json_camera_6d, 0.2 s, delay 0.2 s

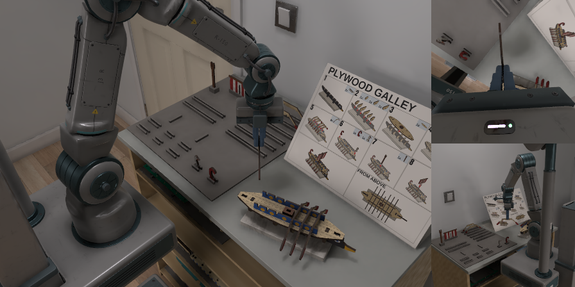R 110 -6 1055, 5 76 65, 100 -1 -7, 3. Base. Camera 840, -5 -76 -65
{"arm": {"position": [0.110, -0.006, 1.055], "rotation": [0.050, -0.650, 0.758, 0.997, -0.008, -0.073], "gripper": 0.003}, "base": [0.000, 0.000, 0.000]}

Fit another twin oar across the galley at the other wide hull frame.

{"arm": {"position": [0.134, 0.043, 0.972], "rotation": [0.333, -0.624, 0.706, 0.941, 0.175, -0.290], "gripper": 0.000}, "base": [0.000, 0.000, 0.000]}
